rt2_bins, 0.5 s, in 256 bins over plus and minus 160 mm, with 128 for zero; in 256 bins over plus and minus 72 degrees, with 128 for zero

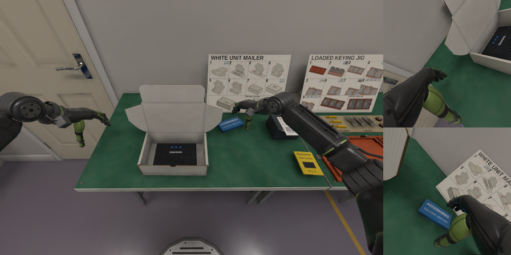R 623 -229 82, 10 6 -99, 91 40 12, 89, tips 15 -5 125, 21 98 125, 4 101 125, -12 100 122, -28 101 104. L 485 365 144, -2 1 -100, -91 42 2, 96, tips 15 12 123, 21 -106 124, 4 -107 125, -13 -107 121, -28 -103 103. Base. Head 0 47. Camera 104 1 585, 68 0 -73, 0 -100 0

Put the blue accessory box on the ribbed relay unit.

0 152 153 106 126 132 129 23 128 127 127 128 128 128 128 125 128 128 128 128 128 128 128 127 128 128 128 128 128 0 128 128 128 128 128 128 128 128 128 128 128 128 128 128 128 128 128 128 128 128
